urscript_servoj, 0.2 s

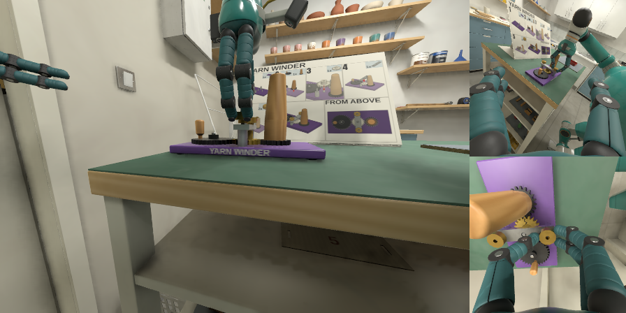R joints 136 46 -76 103 -70 93 102, 432 3 71, 0 -1 -100, -97 23 -1, 22, tips 0 -21 145, 12 17 147, -12 18 146. L joints 28 53 48 114 -48 82 -110, 407 315 156, 33 -94 -7, -88 -33 33, 126, tips 0 75 145, 12 -74 147, -12 -74 147. Torso joints 337. Base. Camera 182 4 44, 98 4 -18, 4 -100 0
servoj([2.3711, 0.7966, -1.3284, 1.8042, -1.2190, 1.6206, 1.7742]) # right
rq_move(210) # right
set_thumb([0.000, -0.021, 0.145]) # right
set_index([0.012, 0.017, 0.147]) # right
set_middle([-0.012, 0.018, 0.146]) # right
servoj([0.4929, 0.9224, 0.8451, 1.9886, -0.8462, 1.4334, -1.9263]) # left
rq_move(0) # left
set_thumb([0.000, 0.075, 0.145]) # left
set_index([0.012, -0.074, 0.147]) # left
set_middle([-0.012, -0.074, 0.147]) # left
set_torso([0.337])
set_base([0.000, 0.000, 0.0000])

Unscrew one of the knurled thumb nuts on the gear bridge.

servoj([2.3873, 0.8005, -1.3509, 1.8018, -1.2043, 1.6067, 2.0212]) # right
set_thumb([0.000, -0.021, 0.144]) # right
set_index([0.012, 0.017, 0.146]) # right
set_middle([-0.012, 0.017, 0.146]) # right
